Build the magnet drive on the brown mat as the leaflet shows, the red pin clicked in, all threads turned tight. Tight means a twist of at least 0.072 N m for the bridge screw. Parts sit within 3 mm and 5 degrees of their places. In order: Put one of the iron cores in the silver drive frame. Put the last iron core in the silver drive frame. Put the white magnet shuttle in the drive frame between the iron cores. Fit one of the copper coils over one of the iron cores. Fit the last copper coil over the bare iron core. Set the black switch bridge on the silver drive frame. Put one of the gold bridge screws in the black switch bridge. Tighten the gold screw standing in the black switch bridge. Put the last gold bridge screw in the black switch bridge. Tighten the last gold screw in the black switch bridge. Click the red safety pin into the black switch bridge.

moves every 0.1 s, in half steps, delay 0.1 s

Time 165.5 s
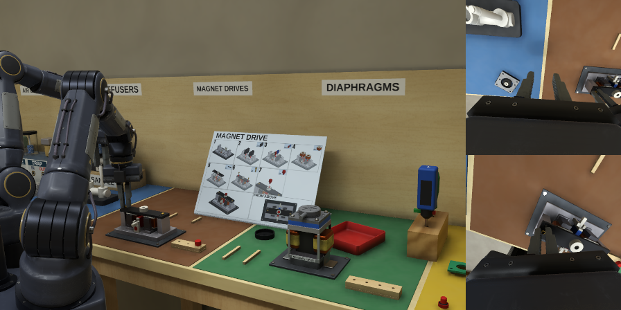C511 R413605587500600500600500498008e413511517 L384582632500600500585500448035e339497573

R500500498500606498500e456504502
R500500498500610498500
R500500498502608500500
R500500498502606500500
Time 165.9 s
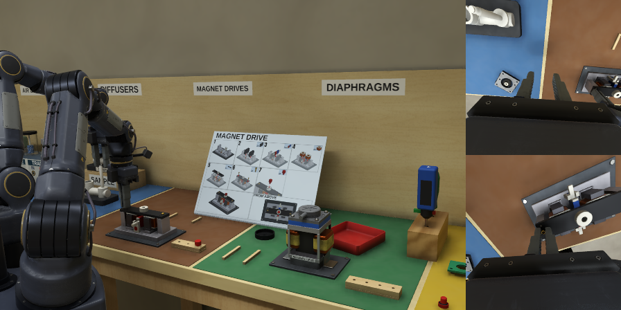C511 R413605587500600500558500418008e404512517 L384582632500600500585500448035e339497573

R500500498500606500500
R500500498500606500500
R500500498500606498500
R500500498500608498500e455520506
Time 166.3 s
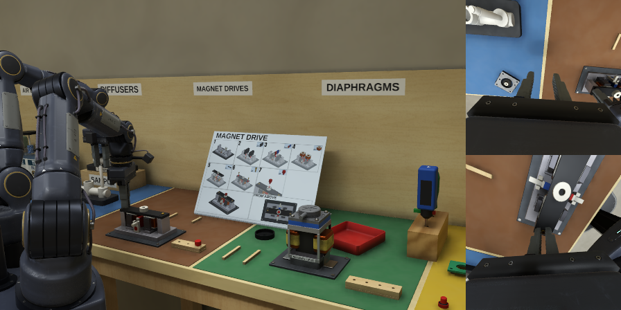C511 R413605587499600500481500402007e397514518 L384582632500600500585500448035e339497573

R500500498500608500500
R500500496500606500500
R500500496500604500509
R500500496500586500500
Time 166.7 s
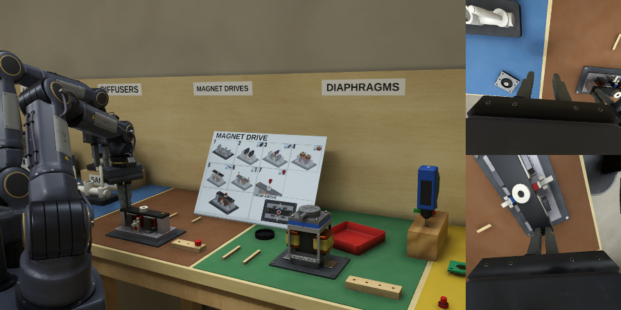C511 R413605588500600500415500447007e388517519 L384582632500600500585500448035e339497573

R500500496500556498500
R500500496500510498500
R500500496500462500500
R500498498500424500500e518490500
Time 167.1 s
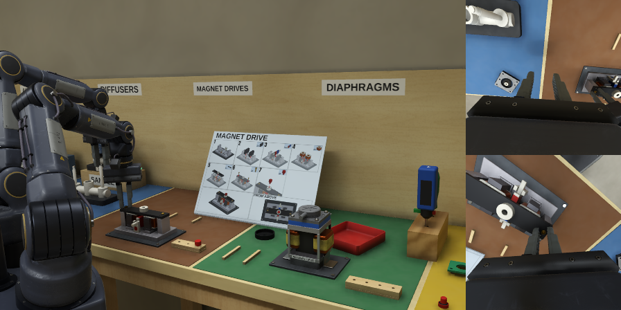C511 R413605587500600500401500488014e385519519 L384582632500600500585500448035e339497573

R500498498500402500500
R498498498500394500500
R500498498500394500500
R500498498500392500500
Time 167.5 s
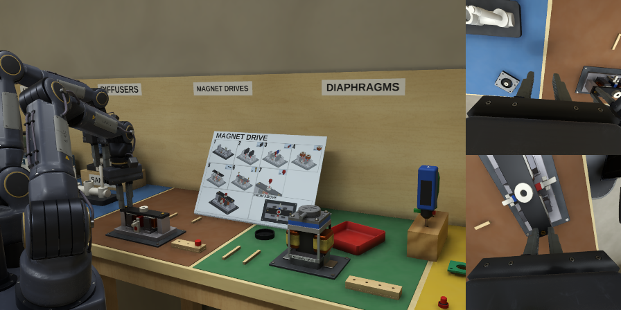C511 R413605587500600500432500427016e390516519 L384582632500600500585500448035e339497573

R500498498500394500500
R500498498500394500500
R498498498500394500500
R498498496500392500500e532492499
